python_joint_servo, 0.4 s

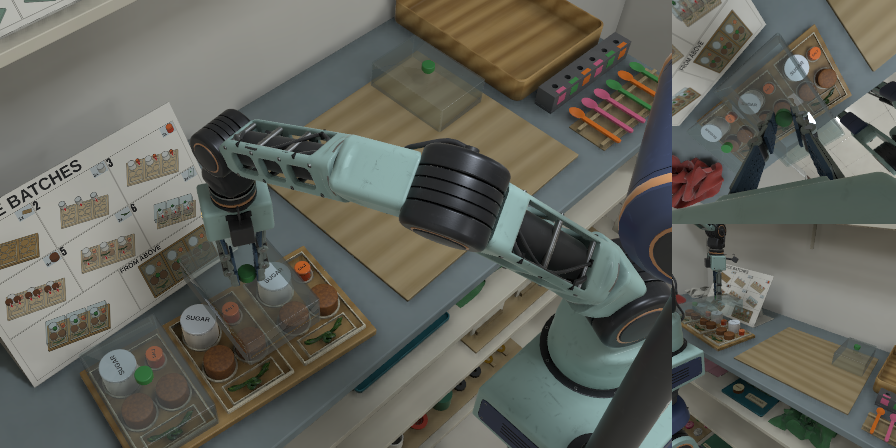R joints -67 41 -51 93 34 64 34, 473 273 194, 0 -1 -100, -46 -89 1, 26. Torso joints 422. Base. Camera -168 673 1251, 46 -42 -79, -67 -74 0
arm.servo_j([-1.173, 0.712, -0.899, 1.625, 0.595, 1.112, 0.597])
arm.gripper.move(0.026)
torso.move(0.422)
base.move(0.000, 0.000, 0.000)

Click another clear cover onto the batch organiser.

arm.servo_j([-1.199, 0.826, -0.849, 1.557, 0.672, 1.075, 0.674])
arm.gripper.move(0.018)
